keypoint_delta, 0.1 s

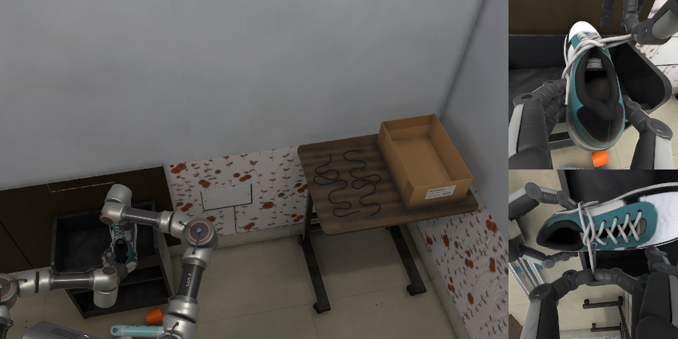R -496 1670 1069, 1 100 -2, -9 2 100, 1, tips 0 -10 129, 23 82 143, 0 9 131, -23 82 143. L -541 1742 1018, 1 43 90, 100 1 -2, 75, tips 0 48 145, 23 -42 147, 0 -44 147, -23 -47 147. Base. Camera 2212, -1 77 64, 100 2 0

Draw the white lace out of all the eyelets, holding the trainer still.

R500500500501500496500500505t500497500i500513491m500502500r500515490 L500500500485501501514501501t500475497i500515499m500515499r500512500 B500500500
